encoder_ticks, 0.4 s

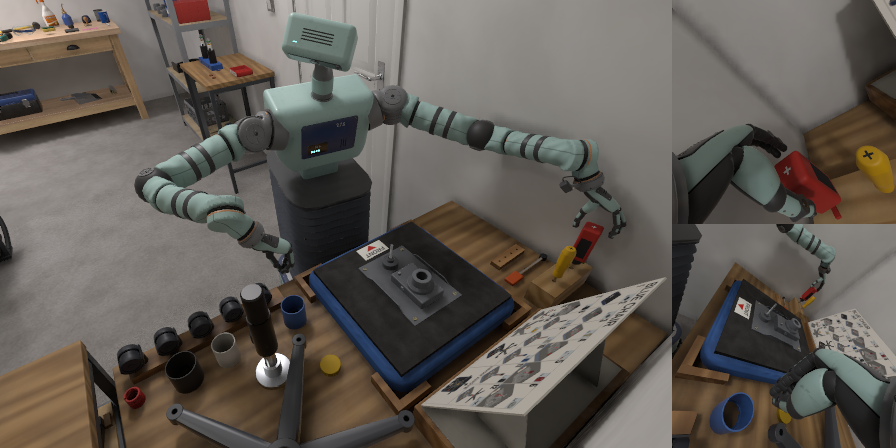R joints 43 82 -21 111 126 -76 -11, 493 -281 206, 1 -1 -100, 41 91 -1, 0, tips 10 36 103, 18 41 105, 3 42 105. L joints 73 57 -23 49 66 -81 54, 725 496 222, 7 -5 -100, -85 -52 -3, 66, tips 13 0 105, 18 -78 105, 4 -79 105. Torso joints 141. Base. Camera 1110 -380 839, -72 29 -64, 40 92 -3
2542,2978,1805,3309,3478,1179,1921,0,10,36,103,18,41,105,3,42,105,2879,2697,1787,2605,2799,1127,2663,66,13,0,105,18,-78,105,4,-79,105,141,0,0,2048

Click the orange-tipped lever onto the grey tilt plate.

2538,2999,1806,3390,3439,1221,2005,0,9,37,102,18,39,105,3,42,104,2911,2649,1770,2684,2780,1005,2818,66,12,1,105,18,-79,105,4,-80,105,141,0,0,2048
